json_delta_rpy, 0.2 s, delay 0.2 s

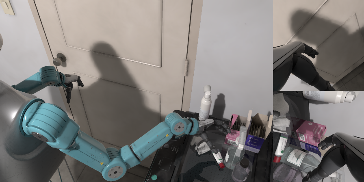R 375 -735 130, -18 -82 -54, 98 -21 0, 95, tips 15 -8 124, 21 101 125, 4 103 125. L 409 -28 132, 0 0 -100, -100 0 0, 96, tips 15 12 123, 21 -106 124, 4 -106 125. Camera -332 -714 1090, 63 30 -71, 38 -92 -5

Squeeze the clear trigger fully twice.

{"right": {"position": {"x": -2.5, "y": -19.0, "z": -13.5}, "rotation": {"roll": 0.3, "pitch": 0.1, "yaw": -0.6}, "grip": 0.81, "thumb": {"thumb_x": 0.0, "thumb_y": 11.0, "thumb_z": 2.2}, "index": {"index_x": 0.0, "index_y": -7.0, "index_z": 1.3}, "middle": {"middle_x": 0.0, "middle_y": -1.3, "middle_z": 0.0}}}
